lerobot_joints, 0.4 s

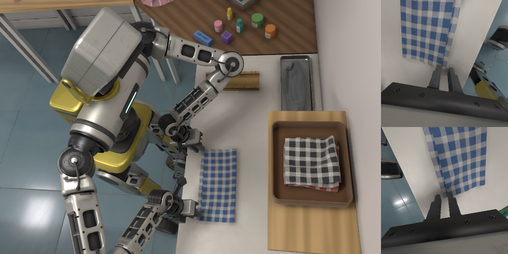R joints 68 58 -117 132 26 -62 -9, 311 -185 27, 34 10 -93, 91 23 36, 18. L joints 66 15 -120 128 34 -94 49, 242 57 27, 35 7 -93, -90 -23 -36, 18. Torso joints 445. Base. Camera 592 -376 1222, -30 38 -88, 92 34 -17
{"right_j1.pos": 68.2, "right_j2.pos": 57.8, "right_j3.pos": -116.9, "right_j4.pos": 132.1, "right_j5.pos": 25.8, "right_j6.pos": -61.7, "right_j7.pos": -8.6, "right_grip.pos": 16, "left_j1.pos": 65.8, "left_j2.pos": 15.2, "left_j3.pos": -120.5, "left_j4.pos": 128.2, "left_j5.pos": 33.5, "left_j6.pos": -94.1, "left_j7.pos": 49.0, "left_grip.pos": 16, "t1.pos": 444.7, "forward.pos": 0.0, "left.pos": 0.0, "turn_left.pos": 0.0}

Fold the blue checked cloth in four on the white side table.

{"right_j1.pos": 73.0, "right_j2.pos": 57.4, "right_j3.pos": -115.6, "right_j4.pos": 132.7, "right_j5.pos": 38.4, "right_j6.pos": -63.5, "right_j7.pos": -13.5, "right_grip.pos": 16, "left_j1.pos": 68.1, "left_j2.pos": 18.3, "left_j3.pos": -116.0, "left_j4.pos": 130.3, "left_j5.pos": 40.7, "left_j6.pos": -91.1, "left_j7.pos": 45.4, "left_grip.pos": 16, "t1.pos": 444.7, "forward.pos": 0.0, "left.pos": 0.0, "turn_left.pos": 0.0}
